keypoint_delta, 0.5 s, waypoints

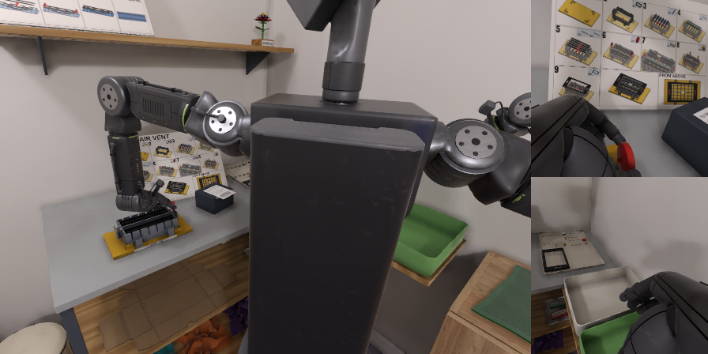R 464 219 663, -52 85 4, 11 2 99, 81, tips 13 -10 103, 18 89 104, 3 90 105, -11 90 102, -24 88 86. L -322 489 851, 59 65 48, 64 0 -77, 16, tips 12 -20 104, 13 -59 105, 5 -38 54, -9 -35 48, -18 -35 44. Base. Camera 578, 1 40 92, 100 -4 0

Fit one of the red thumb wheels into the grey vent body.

R500500500500500500500500500t500500500i500500500r500500500 L505511500481508509500508485t501492499i501508498m500500500r500500500l501501501 B500500500
